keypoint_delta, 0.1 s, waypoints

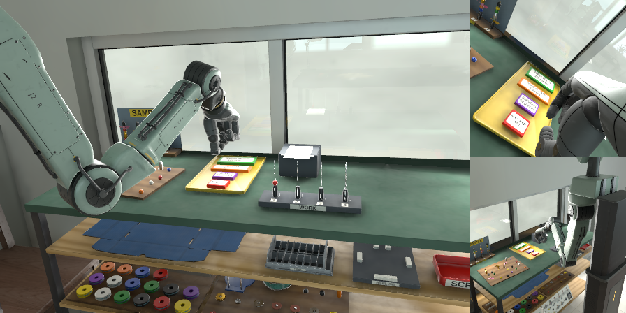R -61 341 1045, 2 100 5, 29 -5 96, 6, tips 22 38 129, 24 74 131, 8 52 89, -14 48 80. Base. Camera 466, -2 32 95, 100 6 0

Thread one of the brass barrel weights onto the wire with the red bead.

R436510535498500498501499507t500500500i500499500m500500499r500500500 B500500500
